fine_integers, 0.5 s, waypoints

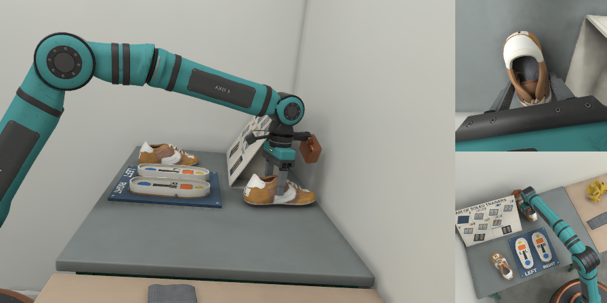R 876 35 51, 0 0 -100, -7 100 0, 69. Camera 461 -898 394, 27 93 -24, 96 -25 10
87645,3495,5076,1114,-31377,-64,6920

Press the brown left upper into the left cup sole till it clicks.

84773,3280,8763,-1848,-31385,-34,5980
